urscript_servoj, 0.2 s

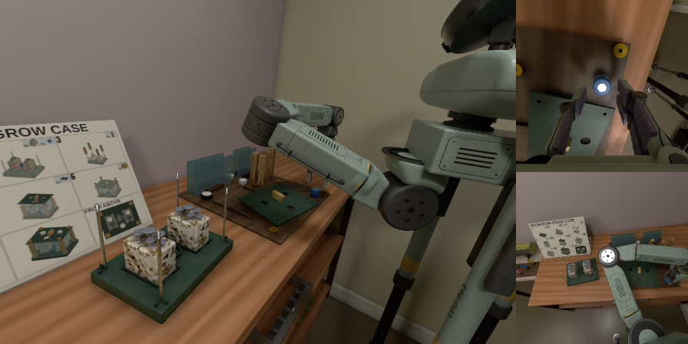R joints -10 110 77 125 66 89 -21, 425 -309 76, 0 0 -100, -99 12 0, 48. Torso joints 616. Base. Camera 401 586 395, 27 -90 -34, -94 -32 11
servoj([-0.1768, 1.9184, 1.3359, 2.1901, 1.1534, 1.5528, -0.3630])
rq_move(153)
set_torso([0.616])
set_base([0.000, 0.000, 0.0000])

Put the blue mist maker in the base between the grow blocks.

servoj([-0.1757, 1.8974, 1.3819, 2.2145, 1.1968, 1.5202, -0.3738])
